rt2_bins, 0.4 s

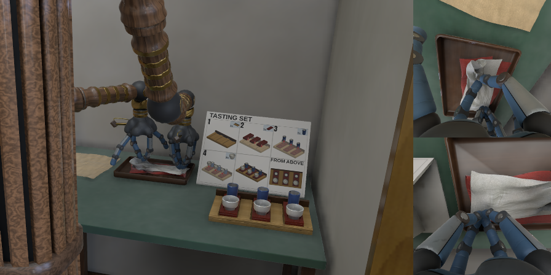R 753 -226 28, 0 0 -100, 71 70 0, 0, tips 0 -8 179, 11 0 180, 0 7 181, -11 -1 180. L 707 -61 57, 4 -2 -100, 54 84 1, 0, tips 0 6 176, 139 0 161, 0 -14 176, -139 0 161. Base. Camera -776 -558 617, 95 14 -28, 17 -98 6

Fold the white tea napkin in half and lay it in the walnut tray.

0 128 128 128 128 128 128 255 128 128 128 128 128 128 128 128 128 128 128 128 127 127 133 124 128 128 255 128 128 128 128 128 128 128 128 128 128 128 128 128 128 128
